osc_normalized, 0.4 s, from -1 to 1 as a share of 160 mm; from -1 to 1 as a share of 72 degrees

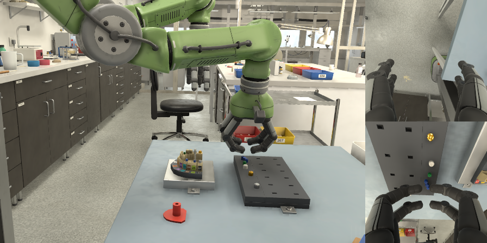R 528 6 46, 0 22 -98, -100 4 0, 12, tips 18 -14 131, 18 14 131, -18 14 130, -18 -14 130. L 453 332 157, 0 0 -100, 0 -100 0, 126, tips 18 74 147, 18 -74 147, -18 -74 147, -18 74 147. Base. Camera 307 -755 298, 9 97 -24, 100 -9 2

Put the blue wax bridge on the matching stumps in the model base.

[-0.003, 0.001, -0.021, 0.000, 0.000, 0.000, 0.80, 0.000, 0.000, 0.000, 0.000, 0.000, 0.000, 0.000, 0.000, 0.000, 0.000, 0.000, 0.000, 0.000, 0.002, -0.001, 0.000, 0.000, 0.000, -1.00, 0.000, 0.000, 0.000, 0.000, 0.000, 0.000, 0.000, 0.000, 0.000, 0.000, 0.000, 0.000, 0.000, 0.000, 0.000]
